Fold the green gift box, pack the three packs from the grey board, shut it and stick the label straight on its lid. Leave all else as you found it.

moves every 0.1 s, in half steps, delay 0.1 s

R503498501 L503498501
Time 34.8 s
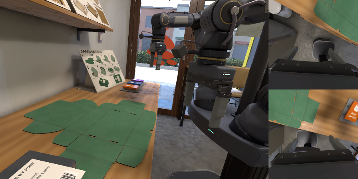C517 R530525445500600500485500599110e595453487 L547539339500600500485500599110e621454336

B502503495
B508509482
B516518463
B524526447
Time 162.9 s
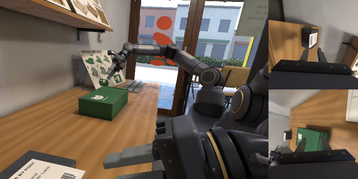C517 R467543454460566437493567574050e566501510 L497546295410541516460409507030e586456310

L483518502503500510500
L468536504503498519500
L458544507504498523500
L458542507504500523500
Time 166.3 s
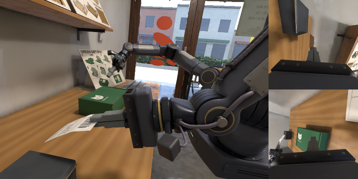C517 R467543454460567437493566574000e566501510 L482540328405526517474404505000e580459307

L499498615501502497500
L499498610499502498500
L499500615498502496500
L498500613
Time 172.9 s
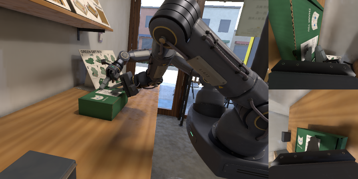C517 R462556432460566436493567574000e555505503 L477554425415544530457410510009e524485342

L536512491
hold
hold
hold
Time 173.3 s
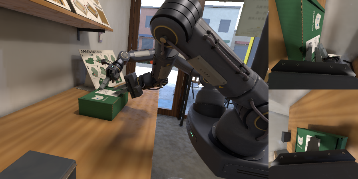C517 R462555432460566436493567574000e555505503 L482555424415544530457410510009e524485342

hold
R502474499502500499540 L512472498499500494540
R505442504502500499540 L516440491
R519428531501500502540e529468511 L534428467
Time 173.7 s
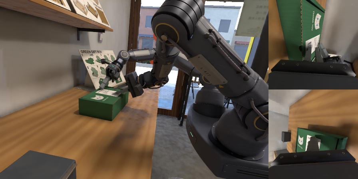C517 R462551432460566437493567574000e556502502 L483549423416546530455411510022e528480340

R538446561501500502540e549482535 L554448440
R546462580500500500540 L565464427
R546466580500500500528 L566466425
R545466581 L568466424
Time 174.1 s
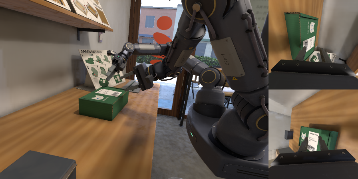C517 R469542444460566437493567574044e565498508 L493541412417546530455412511049e538471331

R543468574 L563468428
R529478548 L543480453e569470464
Le525492484
hold
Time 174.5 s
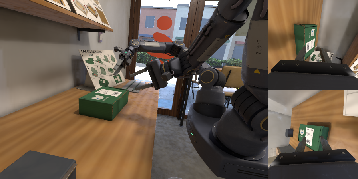C517 R476537457459566437493566574050e575496513 L504536401417546530455411511049e556461321

L499500498
hold
hold
hold
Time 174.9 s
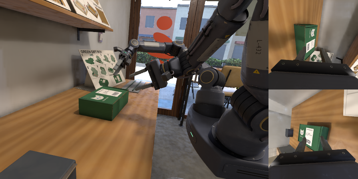C517 R476537457460566437493566574050e575496513 L503536401417546530454412510049e556461321

L504498498
hold
hold
hold
hold
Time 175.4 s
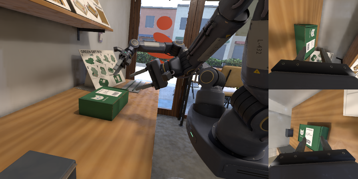C517 R476537457460566437493566574050e575496513 L504536401417546530454412510049e557461321

hold
hold
hold
hold
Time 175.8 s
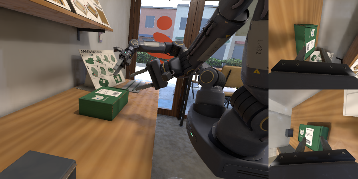C517 R476537457460566437493566574050e575496513 L504536401417546530454412511049e557461321

hold
hold
hold
hold
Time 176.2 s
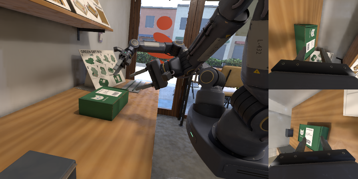C517 R476537457460566437493566574050e575496513 L504536401417546530454412511049e557461321

done
